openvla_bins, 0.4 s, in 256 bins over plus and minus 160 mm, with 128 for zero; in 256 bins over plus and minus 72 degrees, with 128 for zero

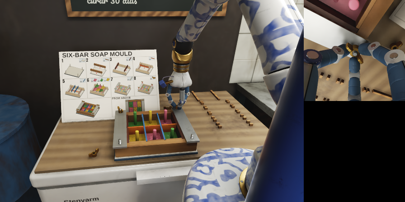R 110 15 827, 0 89 46, -12 -46 88, 14, tips 0 -16 146, 15 7 147, -11 7 145. Base. Camera 1336, 1 -89 -46

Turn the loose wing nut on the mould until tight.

127 128 128 128 204 168 0 128 131 127 125 126 126 131 126 127 128 128 128
